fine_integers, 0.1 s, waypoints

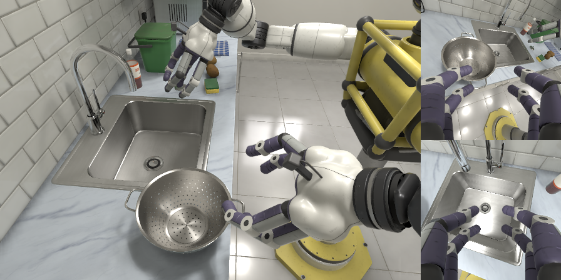R 835 -44 346, 52 20 -83, 27 -96 -6, 60, tips 29 -43 234, 29 43 235, -29 43 234, -29 -43 235. L 575 449 391, 60 -50 -63, -35 -87 36, 110, tips 29 74 235, 29 -62 235, -29 -62 235, -29 62 235. Camera 642 794 841, 5 -73 -68, -100 -8 1
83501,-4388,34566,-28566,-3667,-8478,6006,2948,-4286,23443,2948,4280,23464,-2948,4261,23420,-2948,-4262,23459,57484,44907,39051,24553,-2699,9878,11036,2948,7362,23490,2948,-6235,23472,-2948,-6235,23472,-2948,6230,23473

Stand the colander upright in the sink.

81241,7178,36468,-28450,-3712,-8537,5915,2948,-4295,23442,2948,4284,23457,-2948,4233,23376,-2948,-4254,23466,60231,48043,37889,26295,1061,9773,6996,2948,5150,23492,2948,-4317,23477,-2948,-4318,23477,-2948,4310,23478
